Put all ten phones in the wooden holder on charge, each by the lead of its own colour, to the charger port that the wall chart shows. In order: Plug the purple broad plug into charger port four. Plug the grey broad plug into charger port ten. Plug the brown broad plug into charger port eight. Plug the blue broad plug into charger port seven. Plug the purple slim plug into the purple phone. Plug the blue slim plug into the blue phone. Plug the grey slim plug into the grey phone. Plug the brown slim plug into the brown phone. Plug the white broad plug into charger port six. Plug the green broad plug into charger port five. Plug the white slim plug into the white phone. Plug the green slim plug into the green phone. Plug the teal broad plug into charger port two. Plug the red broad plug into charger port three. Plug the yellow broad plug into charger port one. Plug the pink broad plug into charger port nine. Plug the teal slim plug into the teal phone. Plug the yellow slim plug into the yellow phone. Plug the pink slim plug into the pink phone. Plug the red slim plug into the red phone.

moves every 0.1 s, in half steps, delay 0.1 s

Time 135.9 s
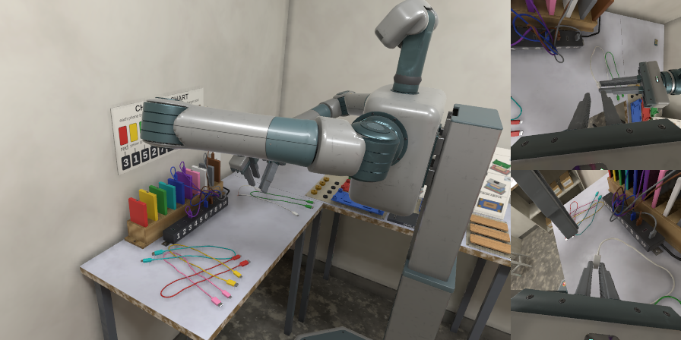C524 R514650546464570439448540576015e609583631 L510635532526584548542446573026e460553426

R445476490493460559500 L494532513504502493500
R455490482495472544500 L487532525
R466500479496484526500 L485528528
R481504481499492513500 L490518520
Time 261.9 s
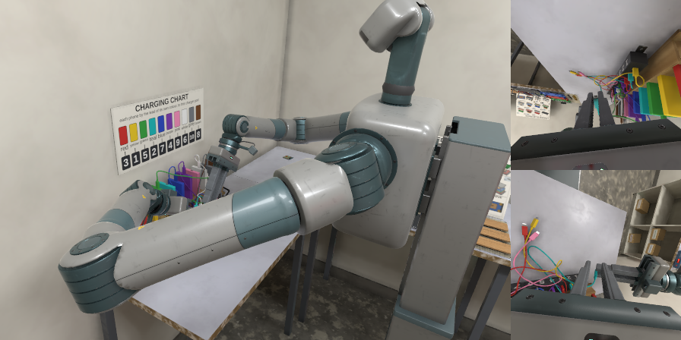C524 R471636490472583451459444428026e553598577 L464644488541557571409524533012e450591358

L507500504
hold
hold
hold
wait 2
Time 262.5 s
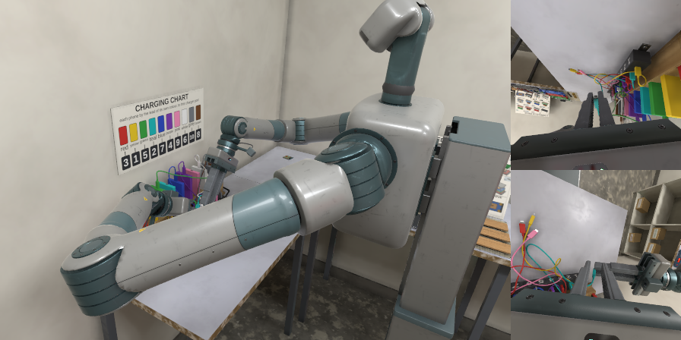C524 R471637490472583451459444428026e553599577 L464644489541556572409524533012e450592358

R502500501 L503498502
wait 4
R497500501
R492504502
R484510504
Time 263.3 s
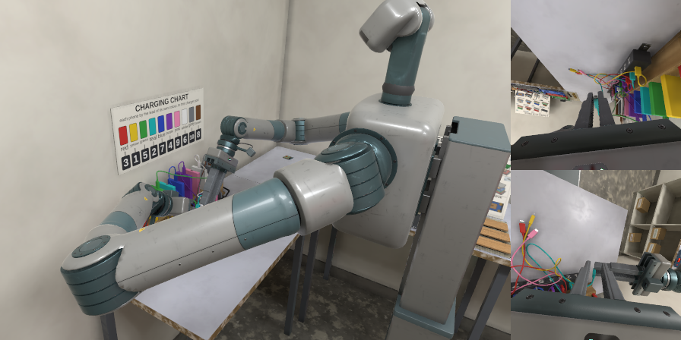C524 R470637490472583451459444428026e553599576 L464644489541556572409524533012e450592358

R475514506
R473514507
R473514507
R480510506
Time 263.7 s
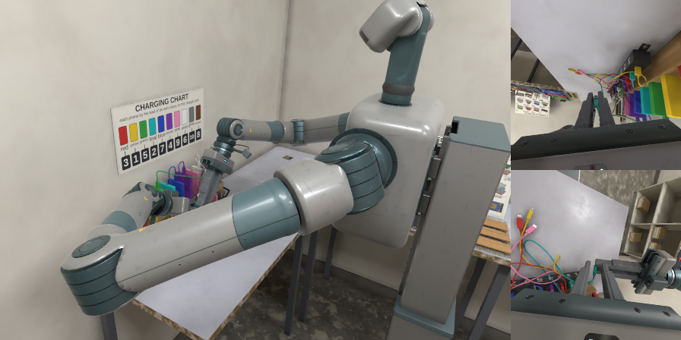C524 R467639491472583451459444428026e552599575 L464644489541557572409524533012e450592358

R486506503
R495502501
hold
hold
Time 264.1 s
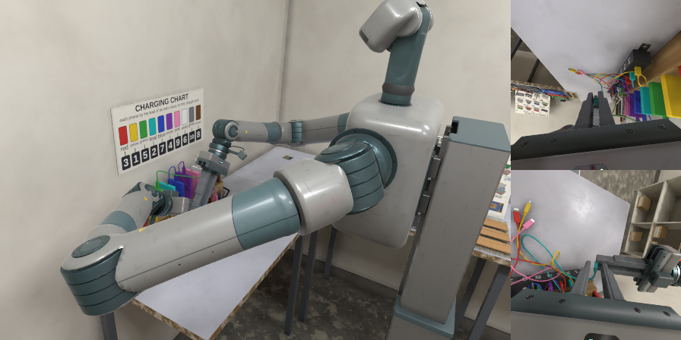C524 R464641492472583451459444428026e550600574 L464644489541556572409524533012e450592358

R503498499500500500474
hold
hold
hold
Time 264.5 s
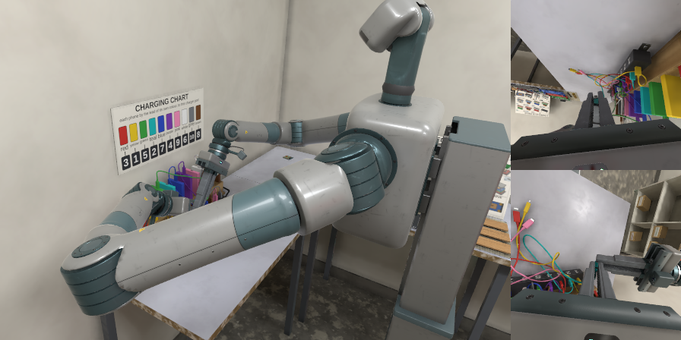C524 R464641492472583451459444428007e550600574 L464644489541556572409524533012e450592358

hold
hold
L502500501500500500518
hold
hold
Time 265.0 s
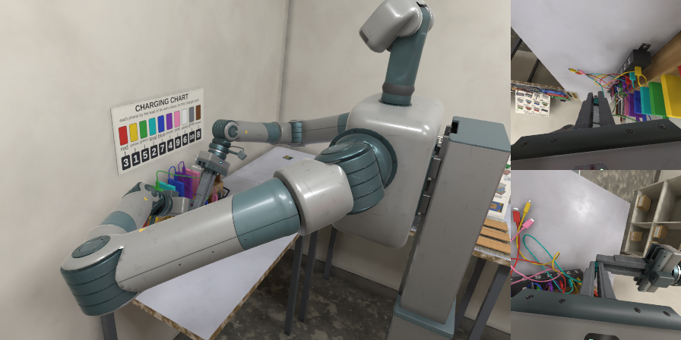C524 R464641492472583451459444428007e550600574 L464644489541556572409524533013e450592358

R502498501
L499494490
L493488477
R500496504502500501500 L477482449e508482460
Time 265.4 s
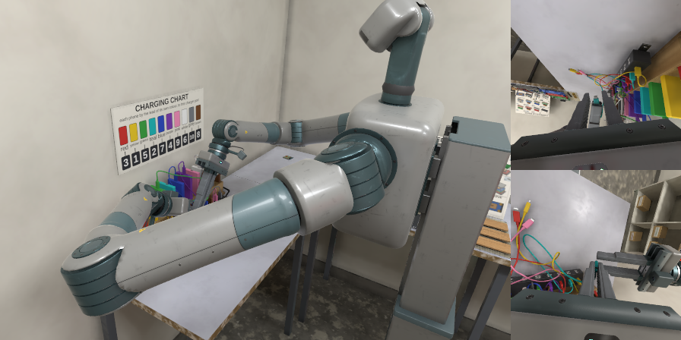C524 R464641492472583451459444428007e550600574 L464644489541556572409524533030e450592358

R496492511509502501500 L459478417
R483484532524506503500 L444478392
R466472557545510506500 L434484376
R451458582565512511500 L438488386
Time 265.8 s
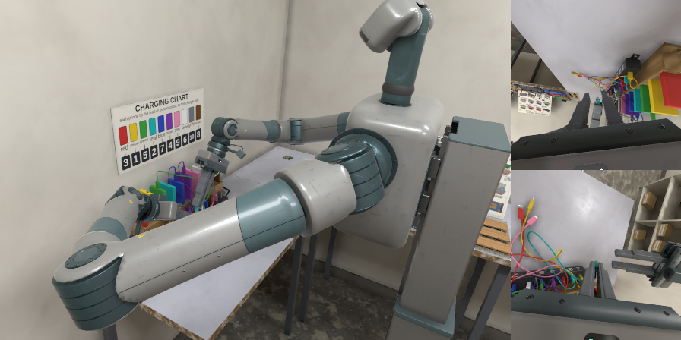C524 R462640494471586457458448425007e549598574 L457642476541557572409524533030e453589349

R436444606582516515500 L451494410
R424438618587516515500 L470496442
R415440622582516515500 L485498470
R406456614567514512500 L499500490497500501500
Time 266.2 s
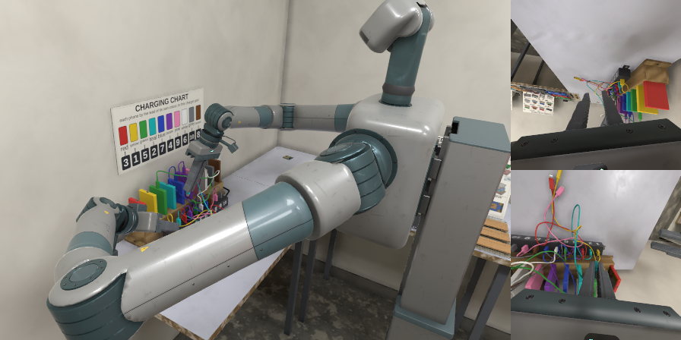C524 R452632510463593497454479413007e539583572 L449641462541556572409524533030e457586338

R401480599546510509500 L508500502495498501500
R408500580526506507500 L526500518484494500500
R427514556 L553504536469486498500
R451514536 L575504554458478496500e460456558
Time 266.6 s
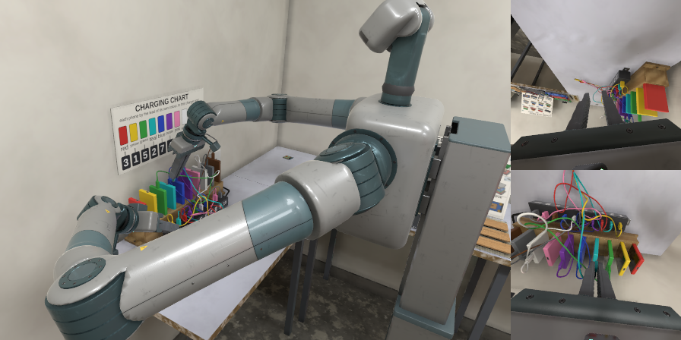C524 R436630525460589522450499413007e530574565 L451641462540559570408526530030e457586338

R474510520502500504500 L587506561451472496500e450440580
R489506510 L592504565450470498500e445434600
L593506563447466499500
L595506564448464501500
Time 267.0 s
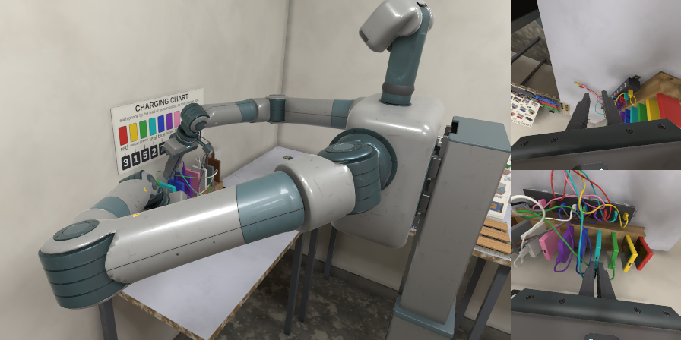C524 R431631528458588524450500413007e528574563 L464643472532575557406533509030e450578348

L596506565447462503500
L602508571445458506500e462474699
R504498500 L606510576441452509500e477492729
L613512580442448512500e501526750
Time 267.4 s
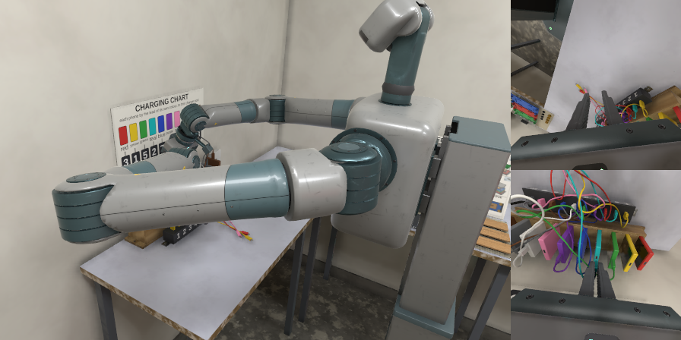C524 R431632528458588524450500413007e528574563 L479644482522590538407531480030e442570372

L615510581443446517513e525538760
L616512579449448518500e549530756
L613516575455452520500e567518738
L595530564466464517500
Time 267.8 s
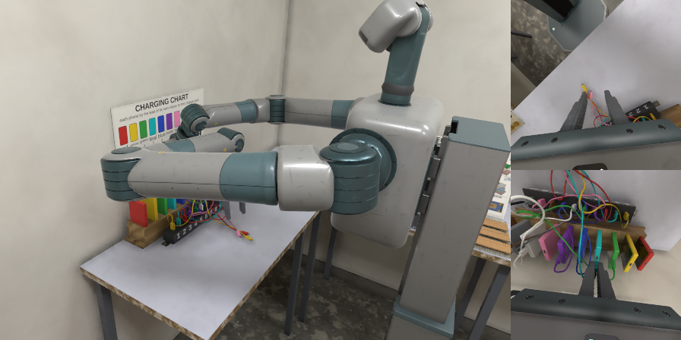C524 R431632528458588524450499413007e528574563 L497647495507599513416513448043e444574412

L572548548477476512500
L545566527
L523580512
L508582502499498502500
